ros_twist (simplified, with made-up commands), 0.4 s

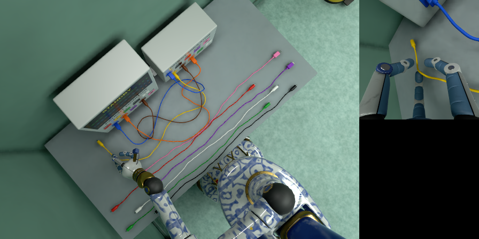R 578 386 56, 77 25 -59, -56 -18 -81, 25, tips 0 -20 146, 18 10 147, -18 10 147. Base. Camera 454 126 1274, 6 -5 -100, -66 -75 0

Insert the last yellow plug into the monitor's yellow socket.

twist: {linear: {x: 0.079, y: 0.023, z: -0.013}, angular: {x: 0.00, y: 0.01, z: -0.39}}
gripper: {position: 0.025}
thumb: {thumb_x: 0.000, thumb_y: 0.000, thumb_z: 0.000}
index: {index_x: 0.000, index_y: 0.000, index_z: 0.000}
middle: {middle_x: 0.000, middle_y: 0.000, middle_z: 0.000}
cmd_vel: {linear: {x: 0.000, y: 0.000}, angular: {z: 0.000}}
